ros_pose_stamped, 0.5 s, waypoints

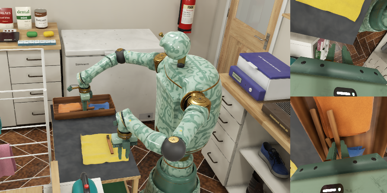R 502 -345 31, 0 0 -100, 2 -100 0, 14. L 394 216 114, -1 0 -100, -100 0 1, 22. Base. Camera 712 1371 1132, -28 -82 -50, -96 28 8
right_pose: {position: {x: 0.5015, y: -0.3451, z: 0.0310}, orientation: {x: -1.000, y: -0.009, z: 0.000, w: 0.000}}
right_gripper: {position: 0.0139}
left_pose: {position: {x: 0.3938, y: 0.2158, z: 0.1136}, orientation: {x: 0.708, y: -0.706, z: -0.001, w: 0.005}}
left_gripper: {position: 0.0218}
base: {forward: 0.0000, left: 0.0000, turn_left: 0.000}

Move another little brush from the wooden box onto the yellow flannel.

right_pose: {position: {x: 0.5012, y: -0.3479, z: 0.0882}, orientation: {x: -0.999, y: -0.055, z: 0.000, w: -0.002}}
right_gripper: {position: 0.0000}
left_pose: {position: {x: 0.3937, y: 0.2160, z: 0.1136}, orientation: {x: 0.708, y: -0.706, z: -0.001, w: 0.005}}
base: {forward: -0.0001, left: 0.0000, turn_left: 0.000}
